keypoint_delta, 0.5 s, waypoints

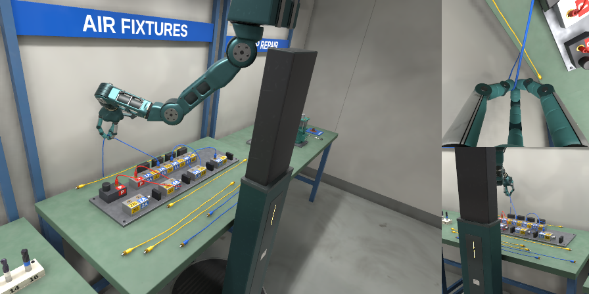R -447 515 1133, -23 97 11, -20 7 -98, 3, tips 0 -10 152, 8 5 153, -9 5 153. Base. Camera 730, 5 41 91, 99 -12 0

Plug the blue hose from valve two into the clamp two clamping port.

R499500500498500496500499505t500504498i500500500m500500500 B500500500
